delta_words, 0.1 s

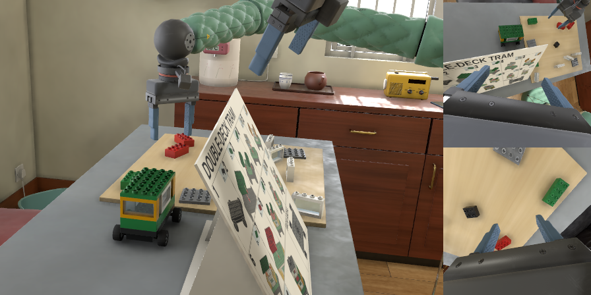R -98 329 1146, -1 100 0, -82 -1 -57, 77. L 87 91 750, -32 87 38, 54 -16 83, 110. Base. Camera 440, 2 30 95, 100 -5 0

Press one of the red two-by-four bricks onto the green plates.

R down 10 away 70 ccw 13 L right 0 tipaway 0 B500500500
